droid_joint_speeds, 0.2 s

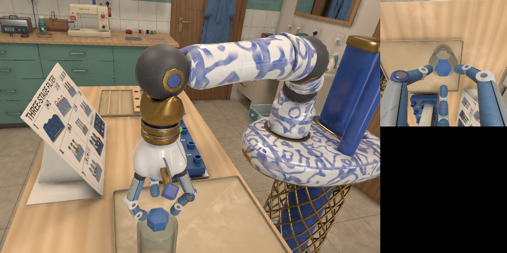R joints -52 62 -56 48 47 87 44, 581 322 191, 0 -1 -100, 86 -51 0, 49, tips 0 -33 146, 28 16 147, -28 16 147. Torso joints 593. Base. Camera 648 661 552, -28 -83 -49, -96 27 9

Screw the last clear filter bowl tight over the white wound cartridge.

[-0.02, 0.01, 0.01, 0.04, 0.00, -0.04, -0.01, 0.66, 0.000, 0.000, 0.000, 0.000, 0.000, 0.000, 0.000, 0.000, 0.000, 0.000, 0.000, 0.000, 0.00]
